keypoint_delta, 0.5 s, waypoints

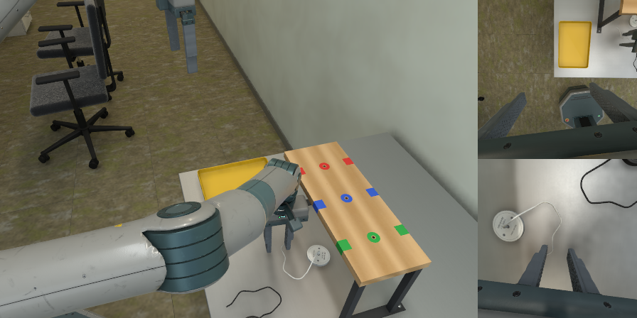R 98 786 533, 4 100 1, -99 4 -14, 40. L -144 390 828, 0 100 0, 42 0 -91, 128. Camera 807, 0 67 74, 100 1 0

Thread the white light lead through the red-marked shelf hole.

R513507503495501493494498505 L501500500
